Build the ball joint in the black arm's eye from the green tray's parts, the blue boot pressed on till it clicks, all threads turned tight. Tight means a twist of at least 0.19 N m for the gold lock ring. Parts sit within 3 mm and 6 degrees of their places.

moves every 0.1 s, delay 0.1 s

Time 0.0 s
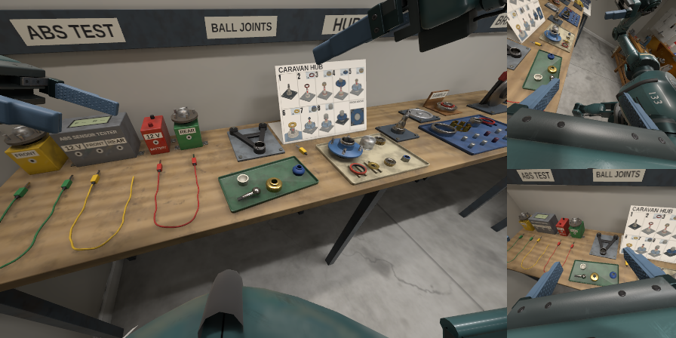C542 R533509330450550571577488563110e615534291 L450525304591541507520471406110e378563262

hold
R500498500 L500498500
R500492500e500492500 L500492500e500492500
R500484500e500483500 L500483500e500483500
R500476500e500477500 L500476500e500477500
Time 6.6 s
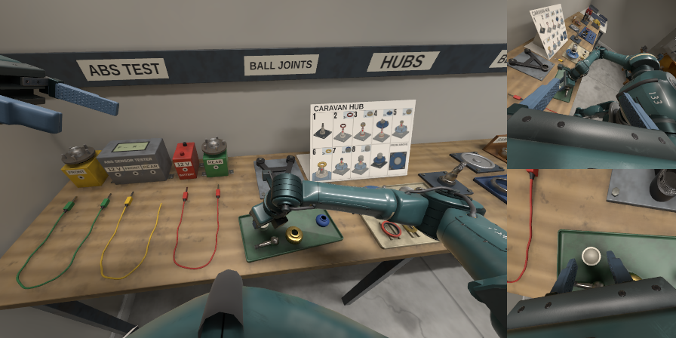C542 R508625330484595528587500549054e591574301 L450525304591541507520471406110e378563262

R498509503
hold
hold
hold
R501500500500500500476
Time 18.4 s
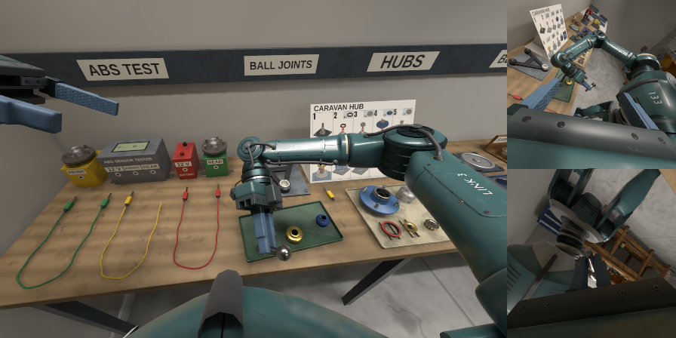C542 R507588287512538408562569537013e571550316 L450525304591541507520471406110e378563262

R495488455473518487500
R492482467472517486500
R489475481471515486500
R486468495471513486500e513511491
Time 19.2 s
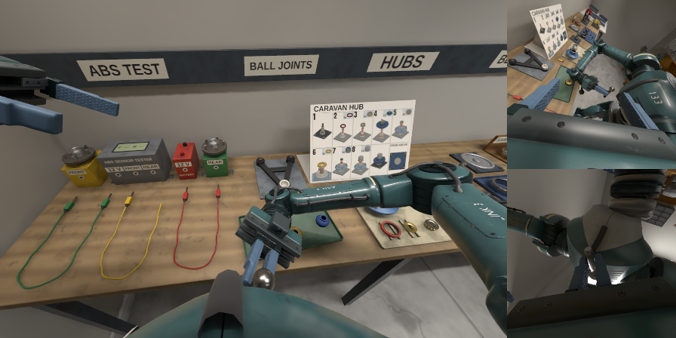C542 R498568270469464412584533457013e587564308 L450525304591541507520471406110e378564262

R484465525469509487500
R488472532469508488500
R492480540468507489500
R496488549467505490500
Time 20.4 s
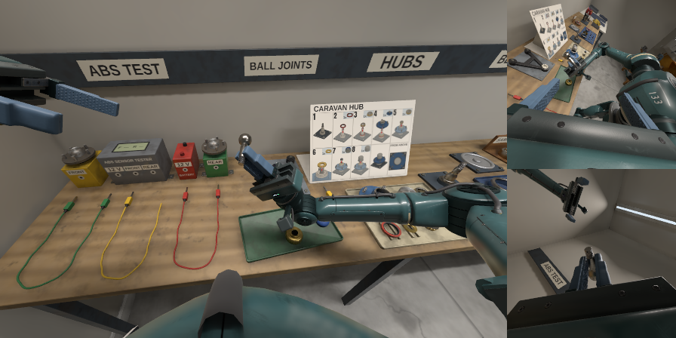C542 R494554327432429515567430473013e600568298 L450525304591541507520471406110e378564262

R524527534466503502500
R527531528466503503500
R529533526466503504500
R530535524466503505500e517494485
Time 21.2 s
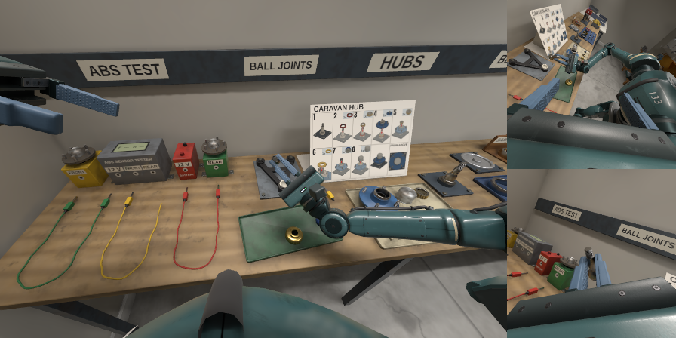C542 R515580352440472575573443537013e614566286 L450525304591541507520471406110e378564262

R510535506468506509500e502498499
R506535502468507510500e499498503
R504535500469508511500e497500504
R503530499473507509500
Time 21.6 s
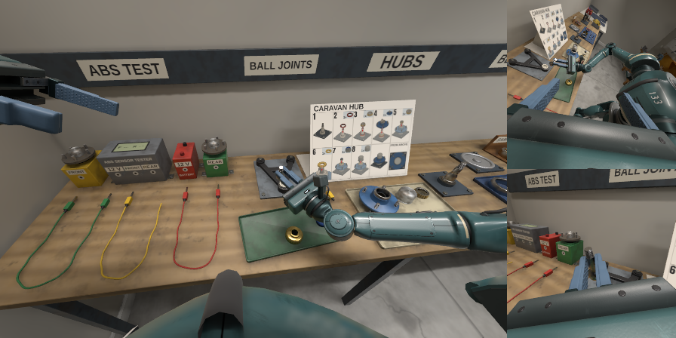C542 R520595355449503586583475550013e615565285 L450525304591541507520471406110e378563262

R502523499480505507500
R501514499487503504500
hold
R500501500
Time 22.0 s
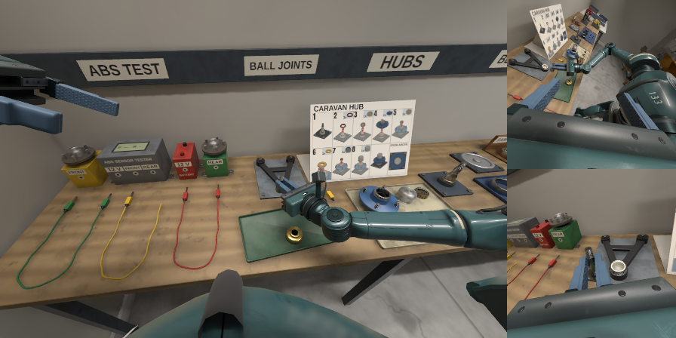C542 R521605355454524586588499547013e614565286 L450525304591541507520471406110e378563262

hold
hold
R504501510
R509503520
R514504530
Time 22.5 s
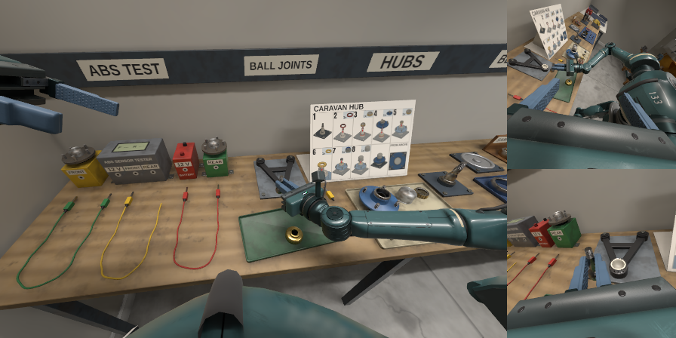C542 R522606356454525585588500547013e614565286 L450525304591541507520471406110e378563262

R516505534
R513507529
R509509519e496501504
R504511509
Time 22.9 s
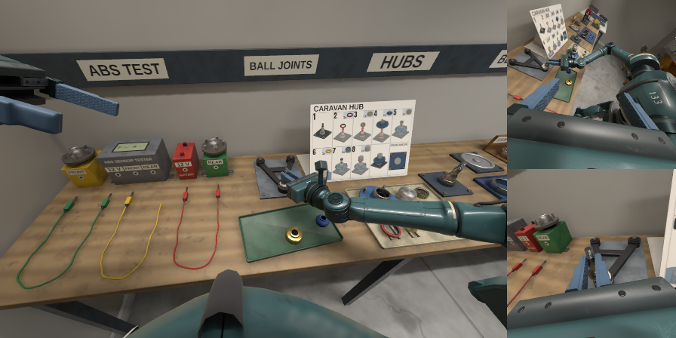C542 R527608369454525585588500547013e613565287 L450525304591541507520471406110e378563262

R501510503
R500510500
R500507499
R500504500
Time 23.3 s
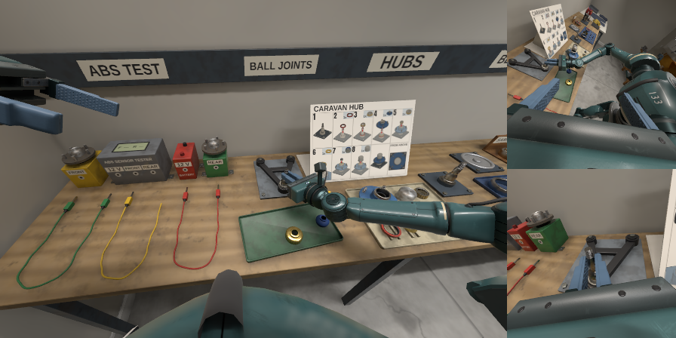C542 R528613371454525585588500547013e612567288 L450525304591541507520471406110e378564262

R500501500
hold
hold
R500500500500500501510
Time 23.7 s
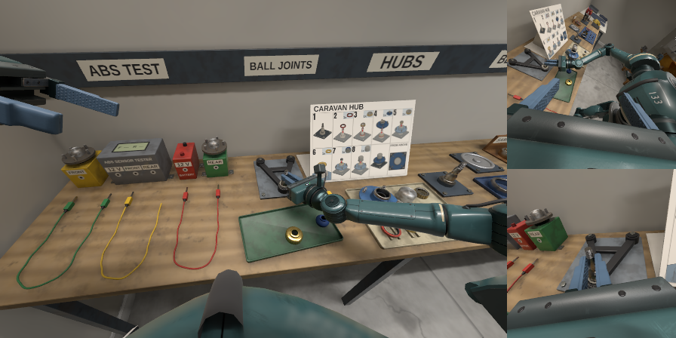C542 R528614371454525585588500547013e612567288 L450525304591541507520471406110e378564262

R500500500500500501507
hold
hold
hold
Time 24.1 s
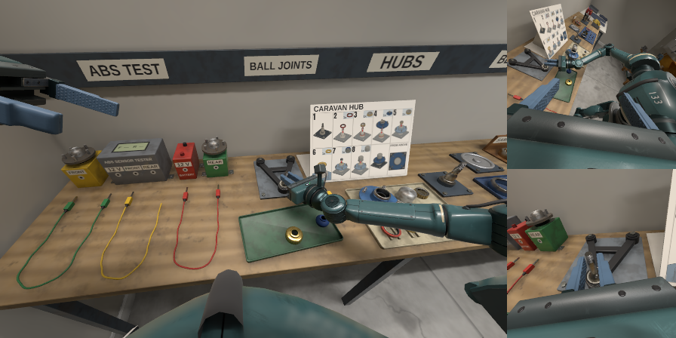C542 R528614371454525585588500547020e612568288 L450525304591541507520471406110e378564262

hold
hold
hold
hold
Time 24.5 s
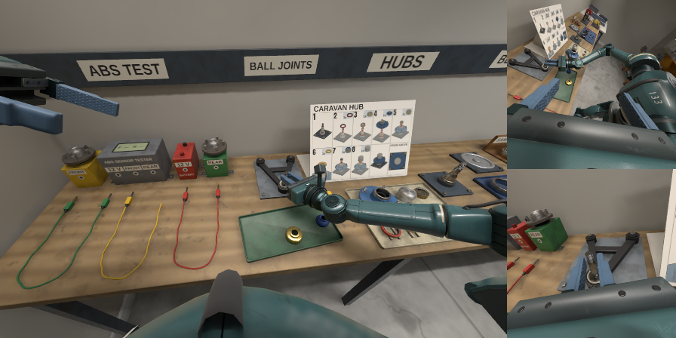C542 R528614371454525585588500547020e612568288 L450525304591541507520471406110e378564262

hold
hold
R505493491
R510484481501500499540
R513472475503500498540
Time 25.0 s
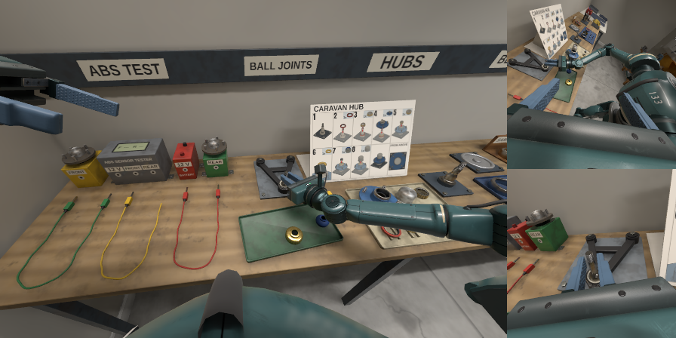C542 R529613370454525585588500547020e613567287 L450525304591541507520471406110e378564262

R510463475508499497540
R501460483517496492537
R492462493526495488500e502498498
R486464499531494486500e497502504
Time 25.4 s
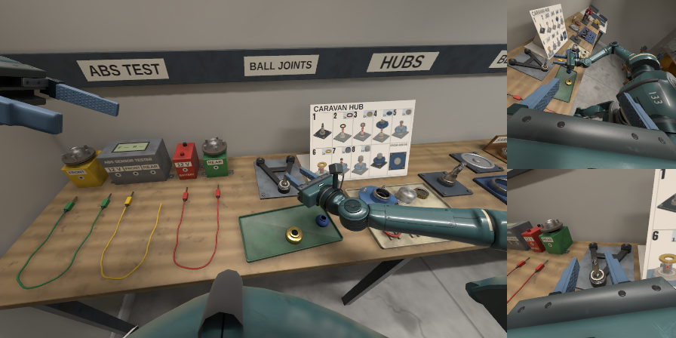C542 R533599361454517587587489549051e620561280 L450525304591541507520471406110e378564262

R485464499533494486500e495505505
R486465497533494486500e496503505
R485465495532494486500
R485465492532494487500
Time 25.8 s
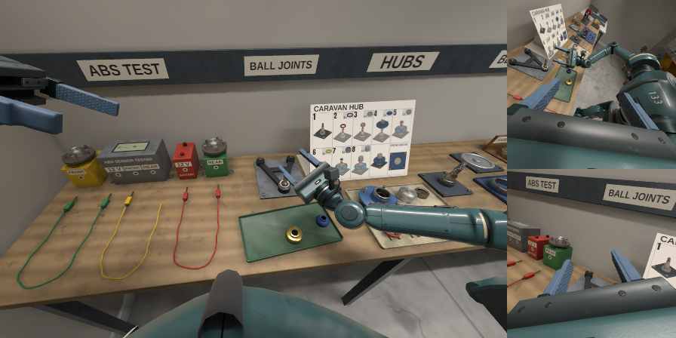C542 R527584359447487584577451541070e619562282 L450525304591541507520471406110e378563262

R485465488533495488500
R484466482534495489500
R483467477534496490500
R482468472535496491500e495497508
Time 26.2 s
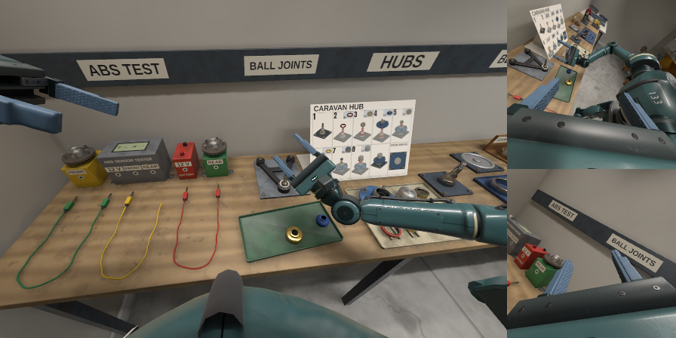C542 R520570354437462567563424516070e617562284 L450525304591541507520471406110e378563262

R482469469535496492500e495495509
R483471468535496493500e495495509
R483473467534496493500e495496508
R485478465535496494500e495495508
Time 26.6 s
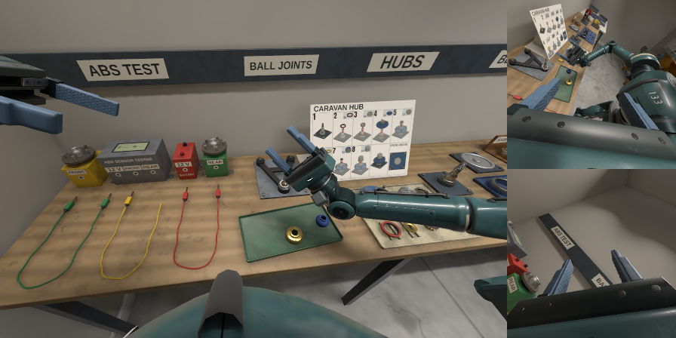C542 R513557342428443539553418478070e615561287 L450525304591541507520471406110e378563262

R487483462535496495500e495495508
R489490459535496497500e495496508
R490495457535495498500
R491499456535494498500
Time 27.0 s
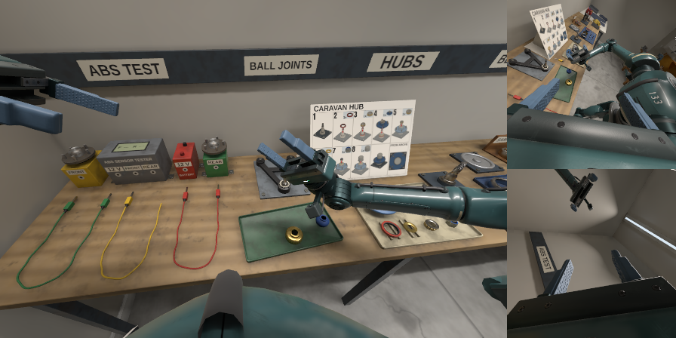C542 R507549326422437504550435443070e613559290 L450525304591541507520471406110e378563262

R492502456535494499500
R493504456535494499500
R494507457535494499500
R497512460535493500500
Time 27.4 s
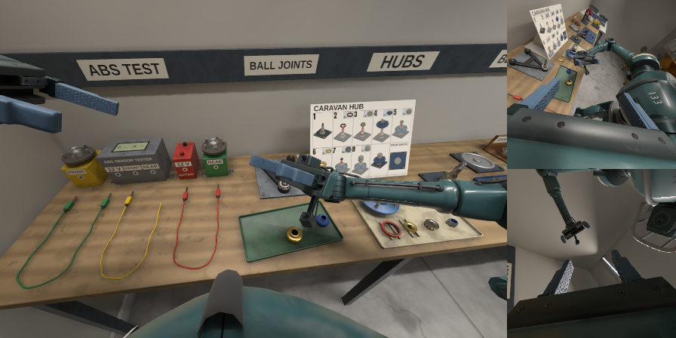C542 R504550308422446468554469422070e611557293 L450525304591541507520471406110e378563262

R499517464535492500500e495489508
R502524468535491501500e494489509
R504529471535490501500
R507533474534489501500
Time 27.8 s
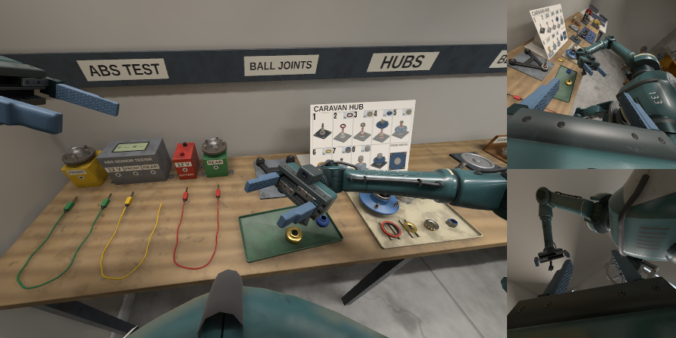C542 R503557292428470438563510423070e610554296 L450525304591541507520471406110e378563262

R508535476534489501500
R508537478534488501500
R508537482533488501500
R510537489533487501500
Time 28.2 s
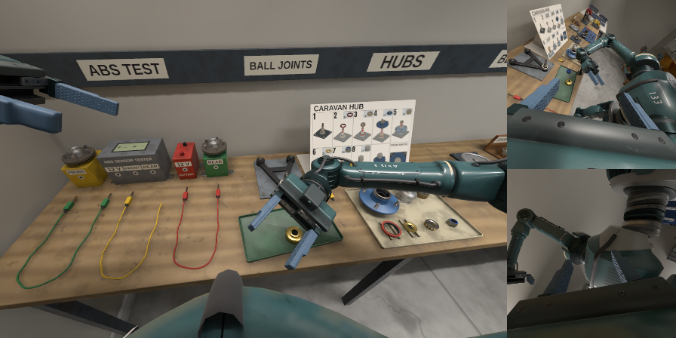C542 R506571282440504420573544447070e608551298 L450525304591541507520471406110e378563262

R513537496533486500500e495487506
R515538504533485499500e494485507
R516539511532485498500
R516539516532485498500
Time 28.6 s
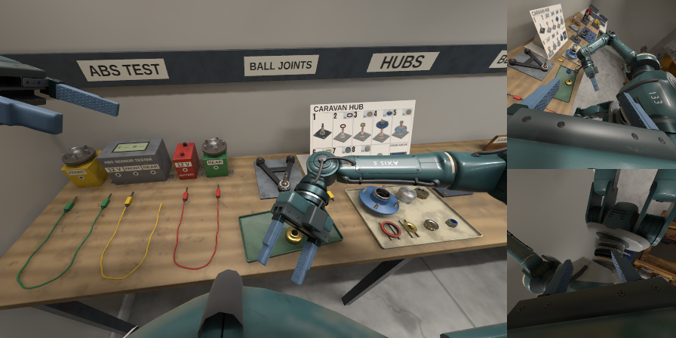C542 R512587280456543421579560488070e606547300 L450525304591541507520471406110e378564262

R517537520532484498500
R518535525532484497500
R518533532532484496500
R518529540532484495500
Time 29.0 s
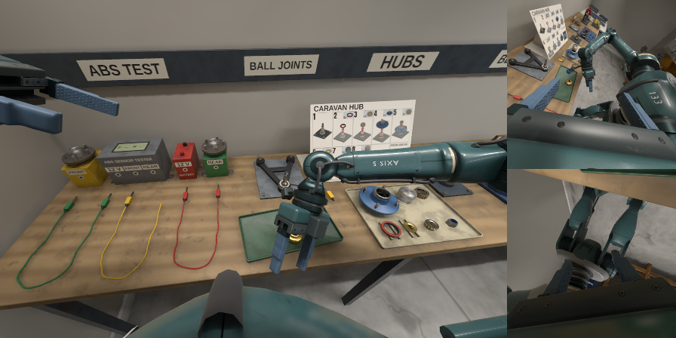C542 R519603288474576441578553533070e604543302 L450525304591541507520471406110e378563262

R519525547531484493500e493488506
R519520553530485492500e492487506
R518517555528486493500e494491504
R515512546523489494500e498493502
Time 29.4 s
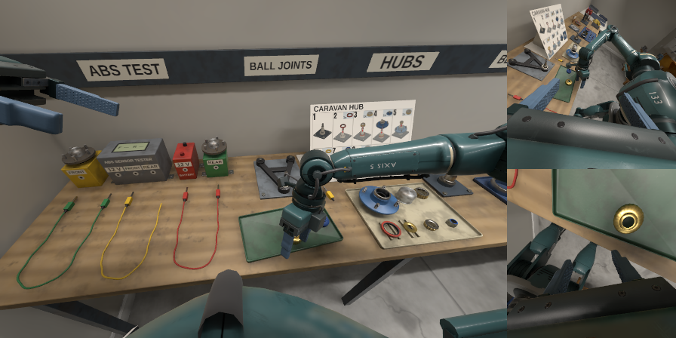C542 R526614307492597476570523568070e602539304 L450525304591541507520471406110e378564262

R511508532516492496500
R505504517509495498500
hold
hold
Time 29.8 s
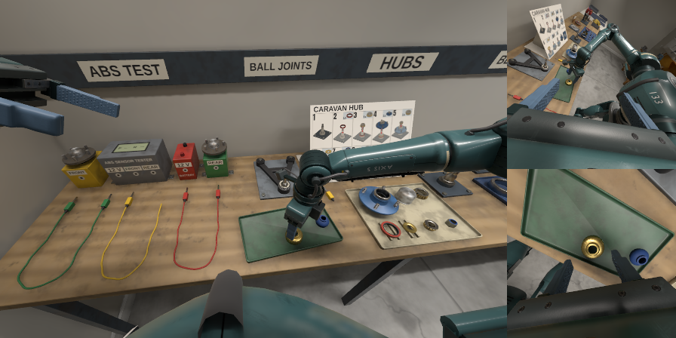C542 R531618322500600499561501579070e601537305 L450526304591541507520471406110e378564262

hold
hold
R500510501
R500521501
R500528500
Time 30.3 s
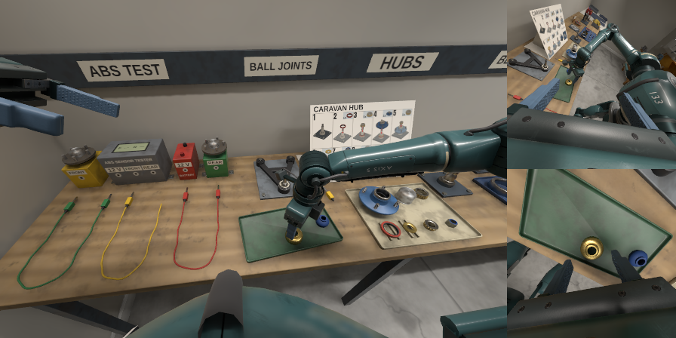C542 R531619322500600500561500579070e600538305 L450526304591541507520471406110e378564262

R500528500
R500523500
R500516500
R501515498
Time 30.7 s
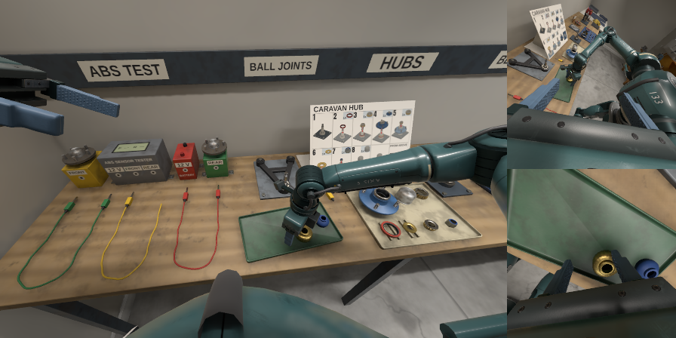C542 R531628323500600501561499580070e598543306 L450526304591541507520471406110e378564262

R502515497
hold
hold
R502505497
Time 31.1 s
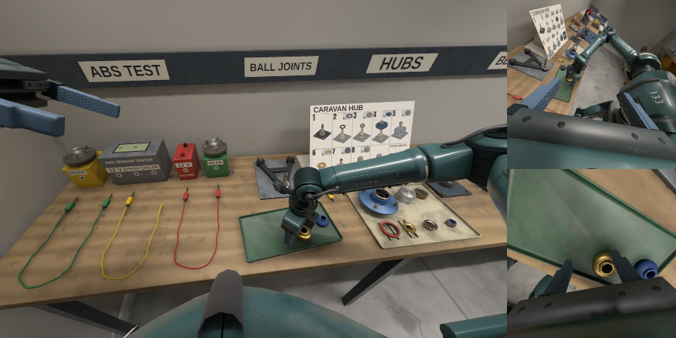C542 R531628324502600504561496579070e598543307 L450526304591540507520471406110e378564262

R503494498
R508480500496498502500
R513469503498496502500e517481489 Le499499500
R517473504499495501500
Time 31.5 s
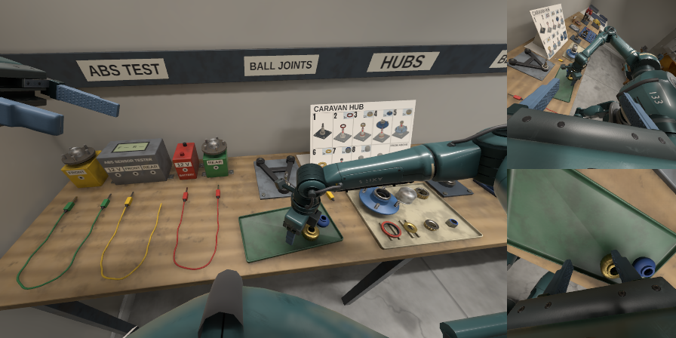C542 R532625323501600501560499580070e600541305 L450526304591541507520471406110e378564261

R516485504500495500500
R510494503
hold
hold
